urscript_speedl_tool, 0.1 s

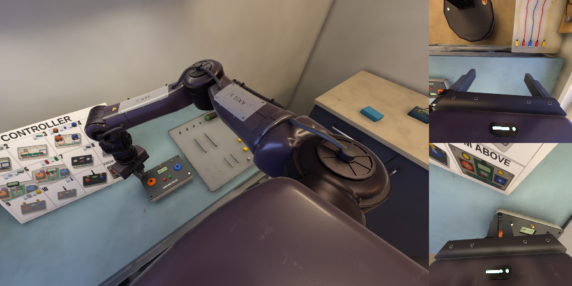R -288 598 315, 0 100 1, 54 0 84, 7. L -396 418 -79, 0 100 0, -85 0 -53, 110. Base. Head -46 52. Camera 650, 0 78 62, 100 0 0

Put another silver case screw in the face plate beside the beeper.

speedl(in_tool([0.001, 0.000, 0.000, 0.01, -0.07, 2.04]), a=5) # right
rq_move(255) # right
speedl(in_tool([0.000, 0.000, 0.000, 0.00, 0.00, 0.00]), a=5) # left
rq_move(0) # left
set_base([0.000, 0.000, 0.00])
set_head([0.00, 0.00])
